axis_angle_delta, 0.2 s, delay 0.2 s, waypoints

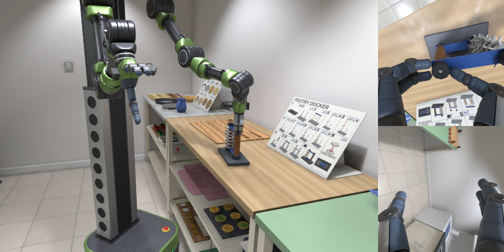R 533 -537 375, 74 -50 -45, 37 -25 89, 126, tips 0 -75 146, 12 74 147, -12 74 147. L 616 29 149, 0 0 -100, -32 95 0, 29, tips 0 23 129, 12 -23 131, -12 -22 131. Base. Camera 966 -1069 482, -46 85 -26, 88 48 1

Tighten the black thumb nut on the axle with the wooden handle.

right position: 0.0 0.0 0.0; rotation: -0.93 0.35 0.02 0.1; index: 0.0 0.0 0.0; middle: 0.0 0.0 0.0
left position: 0.1 0.0 0.0; rotation: 0.00 -0.01 -1.00 40.3; gripper: 1.9; thumb: 0.0 -0.2 0.0; index: 0.0 0.7 0.0; middle: 0.0 0.5 0.0
base: 0.0 0.0 0.0
